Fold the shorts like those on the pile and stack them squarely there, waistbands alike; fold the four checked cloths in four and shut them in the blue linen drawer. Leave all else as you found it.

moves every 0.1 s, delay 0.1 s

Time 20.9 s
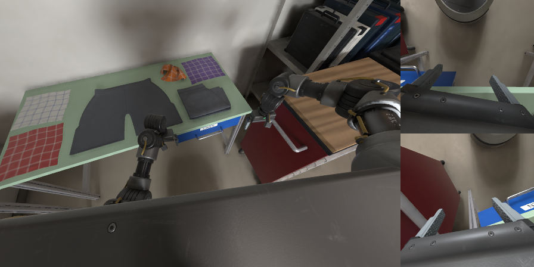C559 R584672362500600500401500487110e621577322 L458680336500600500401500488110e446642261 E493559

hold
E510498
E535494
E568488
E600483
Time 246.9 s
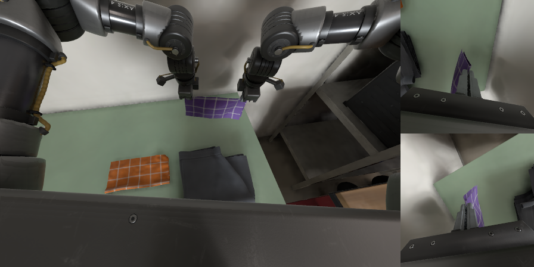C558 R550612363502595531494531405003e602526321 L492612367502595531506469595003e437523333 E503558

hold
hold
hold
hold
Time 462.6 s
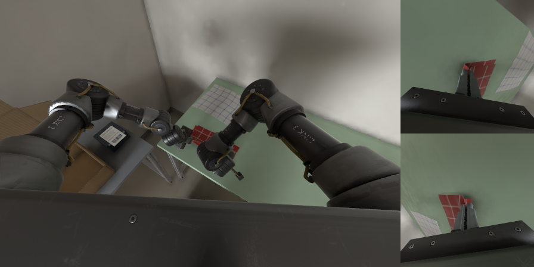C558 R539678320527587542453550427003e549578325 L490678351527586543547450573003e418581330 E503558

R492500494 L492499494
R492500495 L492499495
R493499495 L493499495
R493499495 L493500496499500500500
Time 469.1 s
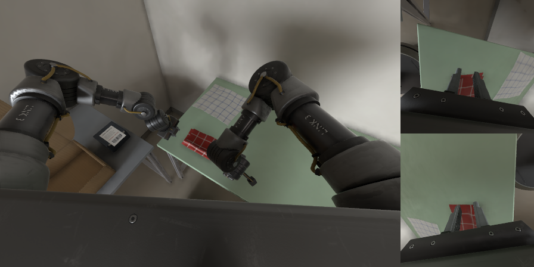C558 R545668309520593532450538422029e554567328 L471667356520593532550462578028e406566330 E503558

hold
R499500500
hold
R499500500
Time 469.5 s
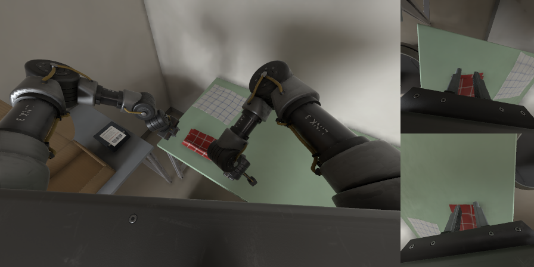C558 R545668309520593532450538422029e554567328 L471668355520593532550462578028e406566330 E503558

hold
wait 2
R502496505498496500500 L504496498501504501500
R504492510496493500504 L508493496501507503506
R506489514495490500500 L511490494502510504500
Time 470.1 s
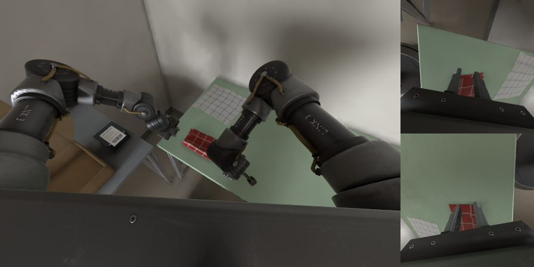C558 R545667309520593532451537421029e555566328 L472667355520593532551462577028e407566330 E503558

R507489514494489500500 L513490493502512504511
R506489515494488499500 L513489493503513504500
R505488517493488499506 L514490493503514505504
R504489518493487499500 L515491492503515506500
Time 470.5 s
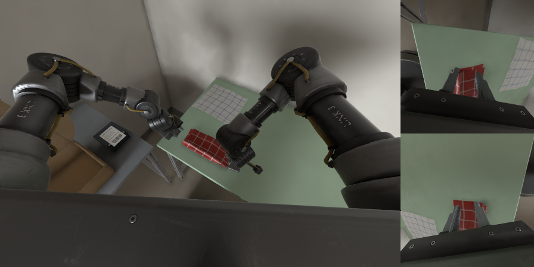C558 R547663315516595527464531412033e568559330 L476664353520593531564463567039e410563332 E503558

R504491519492486500500 L516493493503515506505e521490507
R504494519493484500500e535493497 L517495492504516506500e520491507
R503497520493483500505e534501495 L517497492505517505505e520493505
R501499520494482500500 L518499491505517505500e520496505
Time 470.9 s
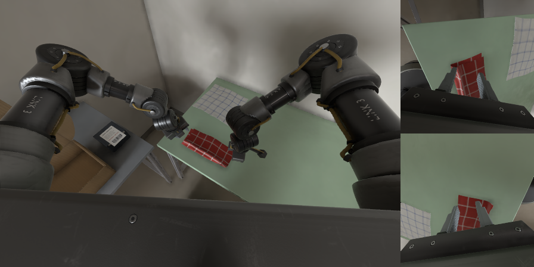C558 R549659323512597519485521403044e585553329 L483660350520593532581466548053e420559335 E503558

R498500521495482500500 L518501491506518506506
R496500522495481500500 L519502491506519506500
R495500523495480500500 L519502491506519506505
R493500524495480500500 L519502492506518506500
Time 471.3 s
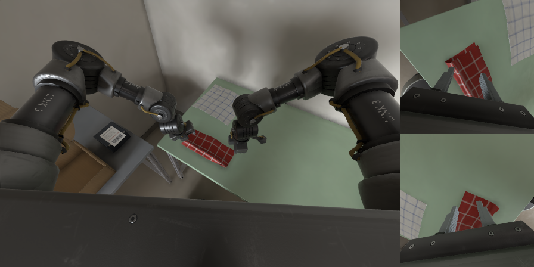C558 R548659331508599514509513401044e590553328 L491661346521592534593470523064e429559337 E503558

R492500524495480500500 L519502492507519506506
R490500524495480501500 L520503492507519506500e518509501
R489500524495480501500 L519503491506519506505e514512500
R489499523495481500500 L519503492506518506500e517509500
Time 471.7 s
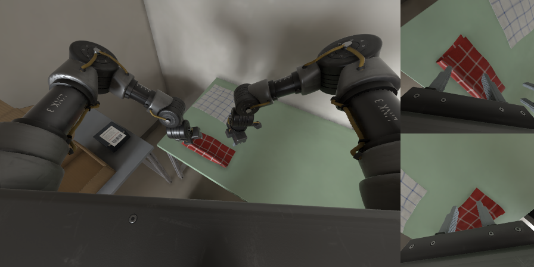C558 R545659341504600508536506407044e588552329 L498662343522590537597478496075e436561337 E503558

R489499523496481500507 L519503493506518506505e521503500
R488501523496481500500e486504502 L519506492507517505500e523504499
R487503523497481501500e483505503 L519507492507516505505
R486506523498482501500 L519509492506514505500
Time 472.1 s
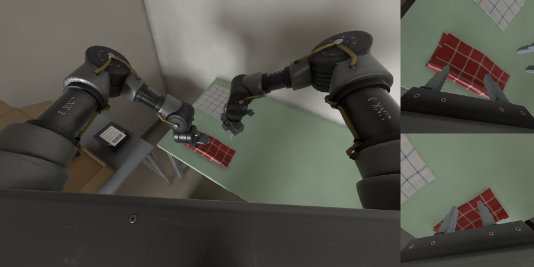C558 R540659350503600503559501419051e582552330 L506663340525589539595487471085e445563337 E503558

R486508522499483501500 L518511493506513505500e519515496
R486510520498484501500 L516514494506513505500e510523496
R485509518498485501500 L512515495505512504505e505522496
R486508514499488501500e481512500 L508515497504509503500e501521496
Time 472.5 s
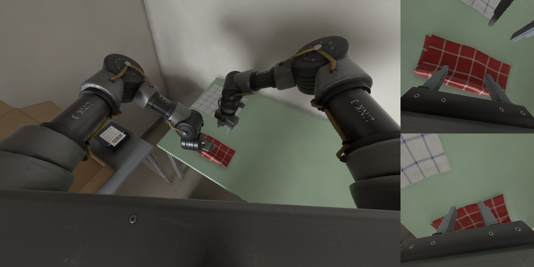C558 R535662358501600501574500433051e575554330 L512668338525588541589495455085e450568336 E503558

R487508511500490500500e484512500 L505517499503506502500e496523495
R489508508500493500500e486512499 L503520499e495523495
R491507506500495500500e489510498 L502520499
R495504504500497500500 L501513500
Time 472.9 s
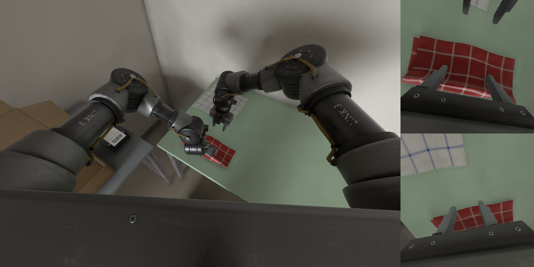C558 R530666363500600500583500444051e568559330 L515674337526587542585500447090e450577334 E503558

R498502501 L500505500
hold
hold
hold
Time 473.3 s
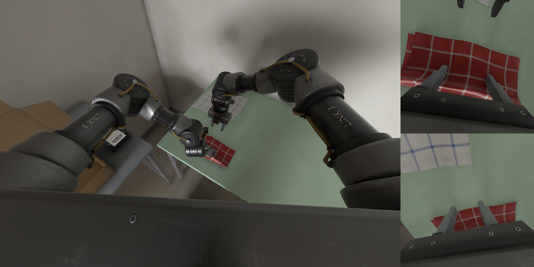C558 R529667363500600499585499447051e566561330 L515678337526587542585500447090e450579333 E503558

hold
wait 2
L500501500
L500502500
L499503499
